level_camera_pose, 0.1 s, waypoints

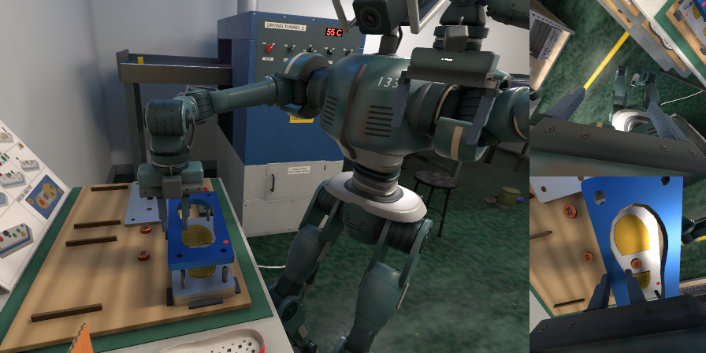R -155 334 511, 1 100 0, 96 -1 28, 27. L 289 111 500, 0 100 0, -70 0 71, 110. Base. Camera 444, 3 40 92, 100 -6 0
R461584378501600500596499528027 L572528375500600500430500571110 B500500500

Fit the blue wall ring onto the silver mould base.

R461585378502600500596498528000 B499500500
